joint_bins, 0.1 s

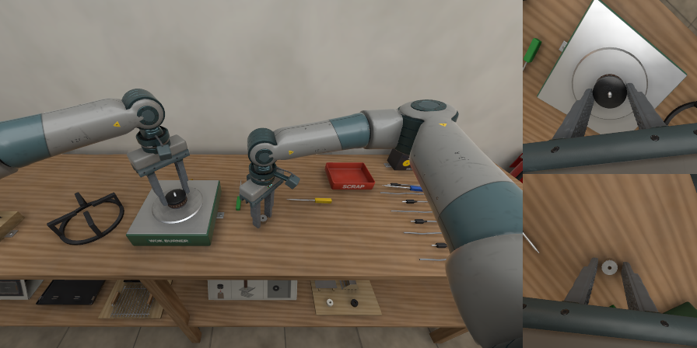R joints 91 34 -100 114 -93 81 -134, 539 -130 15, 0 0 -100, -56 83 0, 42. L joints 92 28 -89 96 -88 92 -82, 623 111 97, 0 0 -100, -50 87 0, 58. Torso joints 692. Base. Head -15 40. Camera 139 -22 546, 74 -19 -65, -25 -97 0

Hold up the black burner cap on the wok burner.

128 128 128 128 128 128 128 84 128 128 128 128 128 128 128 97 128 128 128 128 128 128
